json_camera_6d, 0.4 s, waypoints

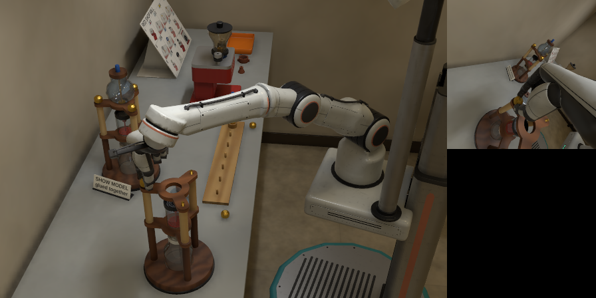R -207 78 1448, 0 78 63, -39 -58 72, 9, tips 18 44 177, 24 85 178, 10 63 99, -14 59 88, -30 57 80. Base. Camera 1244, -1 -81 -59
{"arm": {"position": [-0.207, 0.078, 1.448], "rotation": [-0.919, 0.244, -0.311, -0.395, -0.577, 0.715], "gripper": 0.009, "thumb": [0.018, 0.044, 0.177], "index": [0.024, 0.085, 0.178], "middle": [0.010, 0.063, 0.099], "ring": [-0.014, 0.059, 0.088], "little": [-0.030, 0.057, 0.080]}, "base": [0.000, 0.000, 0.000]}

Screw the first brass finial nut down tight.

{"arm": {"position": [-0.208, 0.077, 1.448], "rotation": [-0.919, 0.242, -0.311, -0.394, -0.577, 0.715], "gripper": 0.017, "thumb": [0.021, 0.039, 0.177], "index": [0.023, 0.091, 0.178], "middle": [0.010, 0.063, 0.098], "ring": [-0.014, 0.059, 0.087], "little": [-0.030, 0.057, 0.079]}, "base": [0.000, 0.000, 0.000]}
